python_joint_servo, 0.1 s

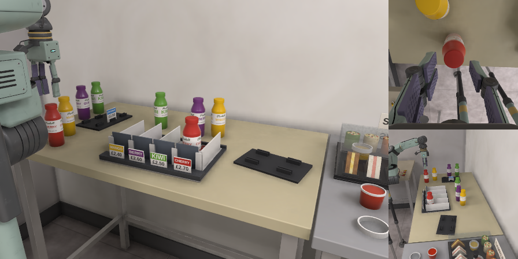R joints -102 109 57 117 -123 -108 -28, 503 212 1031, 0 0 -100, 4 -100 0, 47. Torso joints 593. Base. Camera -127 -595 1241, 85 41 -34, 44 -90 1
arm.servo_j([-1.776, 1.906, 1.001, 2.037, -2.150, -1.884, -0.492])
arm.gripper.move(0.047)
torso.move(0.593)
base.move(0.000, 0.000, 0.000)

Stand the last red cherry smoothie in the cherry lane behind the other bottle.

arm.servo_j([-1.781, 1.889, 1.015, 2.062, -2.134, -1.871, -0.498])
